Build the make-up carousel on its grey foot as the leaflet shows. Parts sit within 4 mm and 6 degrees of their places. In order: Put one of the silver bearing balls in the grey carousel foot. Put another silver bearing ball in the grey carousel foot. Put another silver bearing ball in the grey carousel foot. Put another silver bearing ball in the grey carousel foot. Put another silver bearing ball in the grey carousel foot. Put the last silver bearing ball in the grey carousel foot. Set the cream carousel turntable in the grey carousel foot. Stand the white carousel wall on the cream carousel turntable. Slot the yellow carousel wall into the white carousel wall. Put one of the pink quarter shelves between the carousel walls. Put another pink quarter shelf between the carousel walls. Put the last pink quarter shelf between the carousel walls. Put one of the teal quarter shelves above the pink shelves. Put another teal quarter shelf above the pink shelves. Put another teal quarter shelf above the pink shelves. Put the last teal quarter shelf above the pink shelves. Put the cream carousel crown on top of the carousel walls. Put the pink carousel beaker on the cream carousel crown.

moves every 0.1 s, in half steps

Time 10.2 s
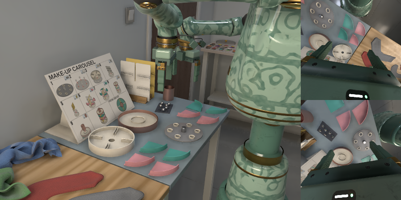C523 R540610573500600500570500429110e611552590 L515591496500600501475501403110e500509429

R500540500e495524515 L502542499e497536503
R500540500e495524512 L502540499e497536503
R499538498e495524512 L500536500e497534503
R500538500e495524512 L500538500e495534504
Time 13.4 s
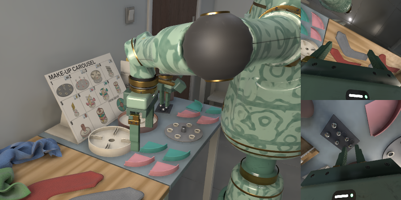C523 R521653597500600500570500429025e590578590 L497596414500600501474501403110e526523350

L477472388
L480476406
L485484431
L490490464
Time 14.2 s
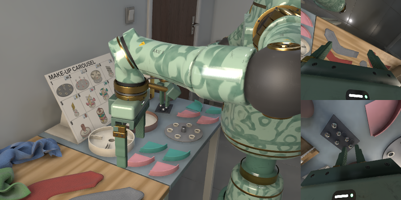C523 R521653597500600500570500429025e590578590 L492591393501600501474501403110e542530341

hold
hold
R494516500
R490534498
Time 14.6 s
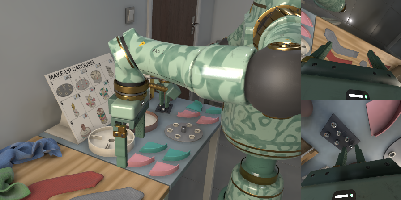C523 R520656597500600500570500429025e589579590 L492591393501600501474501403110e542530341

R493536498
R497526497
R500512500
R502504499500500500475
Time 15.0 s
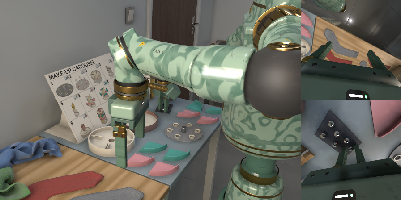C523 R519661597500600500570500429022e587581587 L492591393501600501474501403110e542530341

hold
hold
hold
R501496502
R501480502
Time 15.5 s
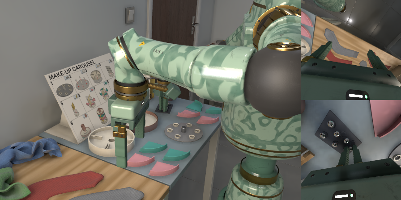C523 R520660597500600500570500429014e587581587 L492591393501600501474501403110e542530341

R502464496
R509466468
R521476436
R532490409
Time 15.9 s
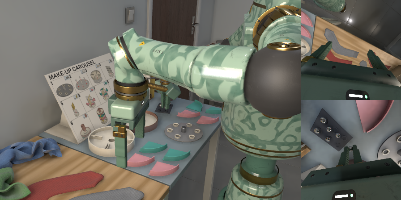C523 R522654587500600500570500429014e591579590 L492591393501600501474501403110e542530341

R536498395500500500500
R536502389
R536502392
R529500411
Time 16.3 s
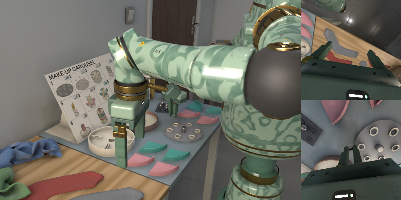C523 R530654564500600500570500429014e596582588 L492591393501600501474501403110e542530341

R521500436
R512500465
R504500489
hold
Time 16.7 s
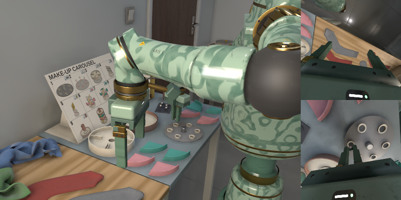C523 R532655558500600500570500429014e597584586 L492591393501600501474501403110e542530341

hold
R503510500
R504522502
R504524502
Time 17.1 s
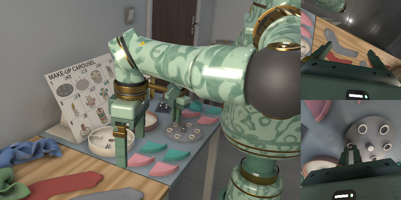C523 R533658558500600500570500429014e597585586 L492591393501600501474501403110e542530341

R503520500
R502512499
R500504500500500500511
hold
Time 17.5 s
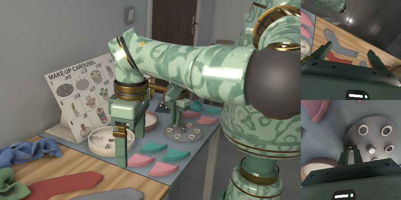C523 R533660558500600500570499429025e597586585 L492591393501600501474501403110e542530341

hold
hold
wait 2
R500480500
R500462506
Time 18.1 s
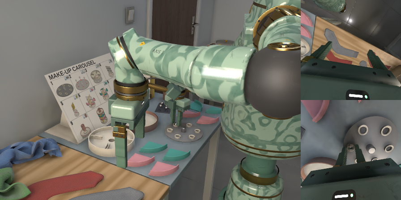C523 R533658558500600500570500429025e597585585 L492591393501600501474501403110e542530341

R494466529500498500500
R489480557500494500500
R483492581500492500500
R481498594500490500500e500482516
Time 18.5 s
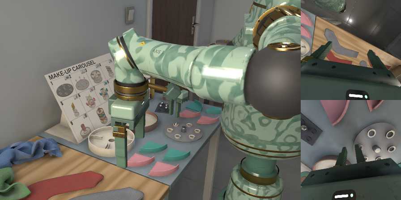C523 R530653569500600500573500431025e597580590 L492591393501600501474501403110e542530341

R480500599500488500500e496486511
R479498601500488500500
R479498598500488500500
R482500592501490502500
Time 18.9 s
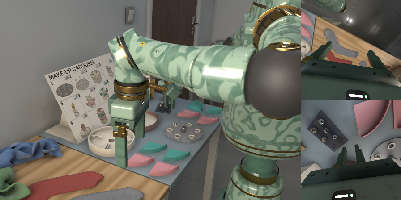C523 R526653591500600499579499438025e595577592 L492591393501600501474501403110e542530341

R485500574501492502500
R489498552501494502500
R495498525
R499500508
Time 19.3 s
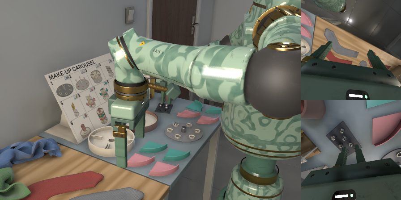C523 R524653603499600500581500442025e592576592 L492591393501600501474501403110e542530341

hold
hold
R500518497500498497500
R500536497
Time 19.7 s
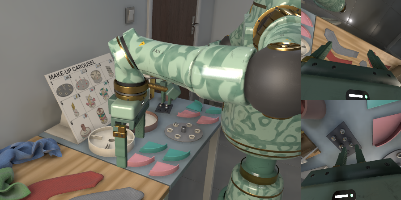C523 R524654603500600500581500442025e591577592 L492591393501600501474501403110e542530341

R500536497
R502526499500500500500
R502514499
hold
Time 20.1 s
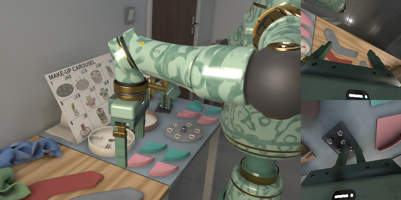C523 R524661602501600500582499442025e589580589 L492591393501600501474501403110e542530341

hold
R500500500500500500475
hold
hold
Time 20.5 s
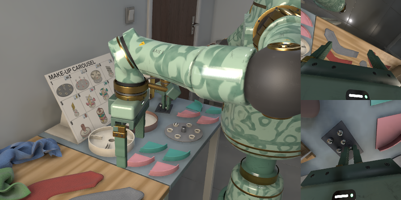C523 R523661602501600500582499442014e589580589 L492591393501600501474501403110e542530341

hold
R500496500
R500480500
R503464497
R516464473
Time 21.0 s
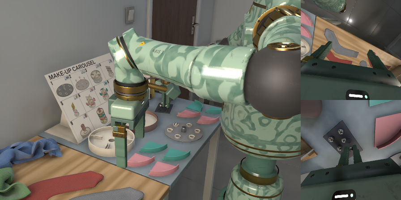C523 R524657602501600500582500442014e591578591 L492591393501600501474501403110e542530341

R532476446
R545490421
R553498409500500500500
R555502402
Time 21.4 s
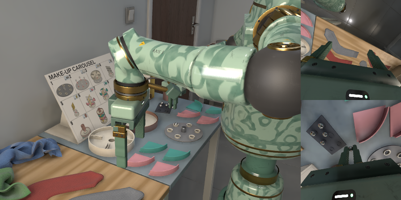C523 R532654587500600501582500442014e600576593 L492591393501600501474501403110e542530341

R555502402
R556502403
R553502406
R542502424500500500500
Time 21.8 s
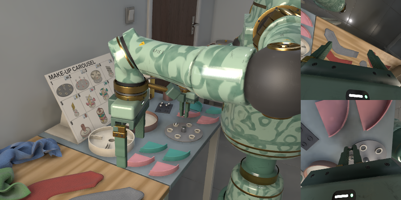C523 R544655566501600500582500442014e606577592 L492591393501600501474501403110e542530341

R529502445
R516502470
hold
hold
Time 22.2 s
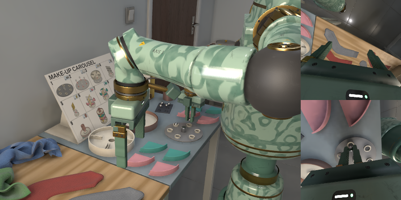C523 R548655558501600500582499443014e608579591 L492591393501600501474501403110e542530341

hold
R500510500
R500520500
R500522500
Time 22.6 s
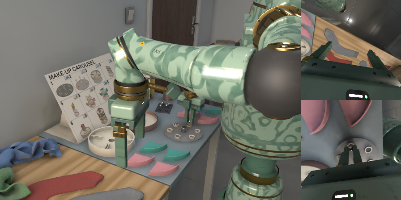C523 R548658558501600500582499443014e608580590 L492591393501600501474501403110e542530341

R500518500
R502510499
R502502499500500500511
hold
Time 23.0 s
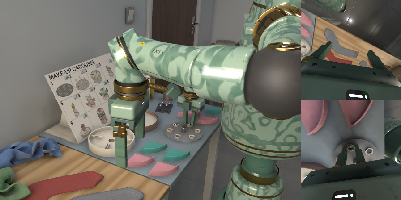C523 R548660558501600500582499443025e608581589 L492591393501600501474501403110e542530341

hold
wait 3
R500480500
R498464507
R485468537500502500500
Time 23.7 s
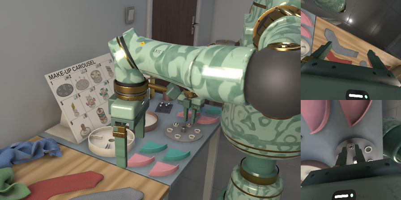C523 R548656558501600500582500442025e608579591 L492591393501600501474501403110e542530341

R468480567498506501500
R457492593498510501500
R450498607500510500500e482490507
R448500614500510500500e476498503
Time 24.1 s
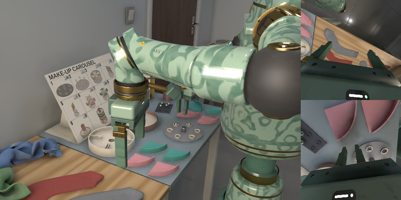C523 R539653577500600500578500438025e605575594 L492591393501600501474501403110e542530341

R450500613500512500500
R448500611500512500500
R450500607500512500500
R460500588500508500500
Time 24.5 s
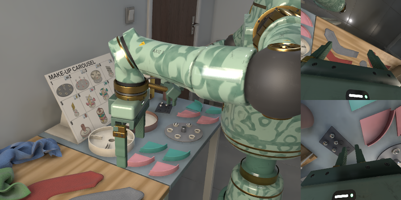C523 R528653601500600499572499431025e596575594 L492591393501600501474501403110e542530341

R470500563501506502500
R485500534
R495500512
hold
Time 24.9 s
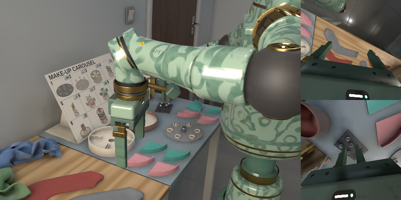C523 R524653610500600499570500429025e591576592 L492591393501600501474501403110e542530341

hold
R502518499
R503534497
R502536496
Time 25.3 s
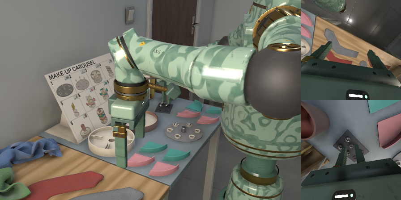C523 R524657610500600500570500429025e590577591 L492591393501600501474501403110e542530341

R500526497
R502514499
R500504500500500500475
hold
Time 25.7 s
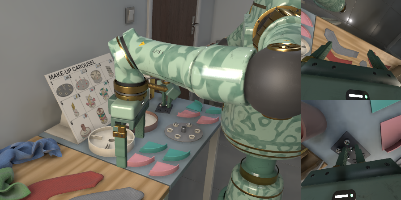C523 R524661610500600500570500429014e588579589 L492591393501600501474501403110e542530341

R500498500
hold
R500496500
R500480500
R500464494
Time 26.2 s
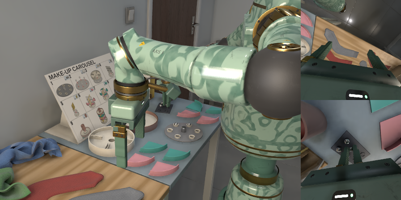C523 R524659610500600500570500429014e589578590 L492591393501600501474501403110e542530341

R502464469
R502476435500500500500
R504490407
R503498391
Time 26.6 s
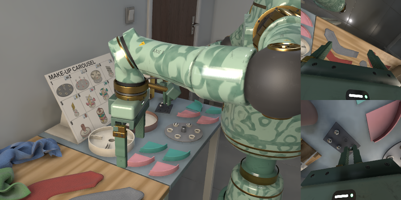C523 R524654597500600500570500429014e593577592 L492591393501600501474501403110e542530341

R504502385500500500500
R502502384
R504502383
R504502383
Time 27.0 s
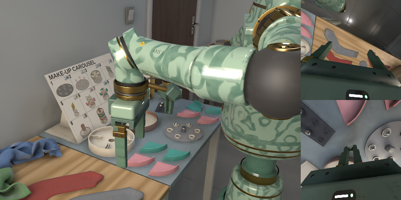C523 R525654572500600500570500429014e593582588 L492591393501600501474501403110e542530341

R502502384
R502502390
R502500411
R500500436
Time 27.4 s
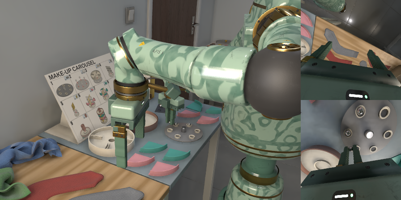C523 R525655549500600500571500429014e589588581 L492591393501600501474501403110e542530341

R501500467500500500500
R502500490
R502500499
hold
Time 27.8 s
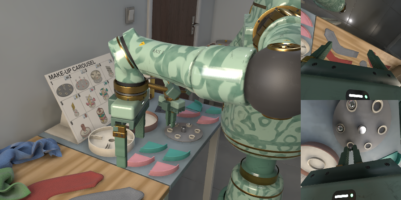C523 R526655545500600500571500429014e588590579 L492591393501600501474501403110e542530341

hold
R501510502
R501520504e506510489
R501522502
